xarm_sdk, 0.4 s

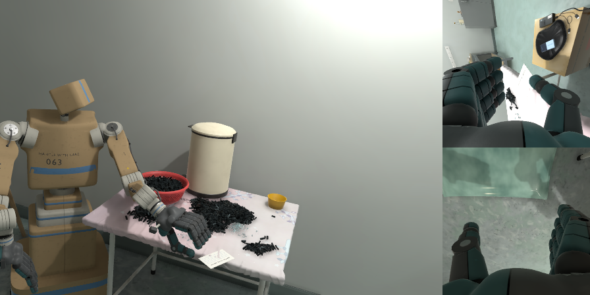R 660 -242 544, -1 0 -100, 0 100 0, 156, tips 0 -96 181, 43 93 184, 14 93 184, -14 93 184, -43 93 184. L 908 382 754, 65 57 -49, -38 -32 -87, 54, tips 0 42 180, 43 -39 183, 14 -39 183, -14 -39 183, -43 -39 183. Camera 1938 -162 1472, -83 48 -27, 47 88 13
right.set_servo_cartesian([660.1, -242.2, 543.7, 180.0, -0.3, -180.0])
right.set_gripper_position(850)
right.move_thumb(0.0, -95.8, 180.6)
right.move_index(42.7, 92.9, 183.7)
right.move_middle(14.2, 92.9, 183.7)
right.move_ring(-14.2, 92.9, 183.7)
right.move_little(-42.7, 92.9, 183.7)
left.set_servo_cartesian([907.5, 382.5, 754.0, -119.6, 0.3, -49.0])
left.set_gripper_position(296)
left.move_thumb(0.0, 41.5, 180.2)
left.move_index(42.7, -38.7, 183.3)
left.move_middle(14.2, -38.7, 183.3)
left.move_ring(-14.2, -38.7, 183.3)
left.move_little(-42.7, -38.7, 183.3)

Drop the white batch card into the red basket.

right.set_servo_cartesian([660.5, -241.7, 541.9, 180.1, -0.4, -180.0])
left.set_servo_cartesian([907.1, 383.6, 749.8, -120.0, 0.5, -49.0])
left.set_gripper_position(295)
left.move_thumb(0.0, 41.4, 180.3)
left.move_index(42.7, -37.9, 183.4)
left.move_middle(14.2, -37.9, 183.4)
left.move_ring(-14.2, -37.9, 183.4)
left.move_little(-42.7, -37.9, 183.4)
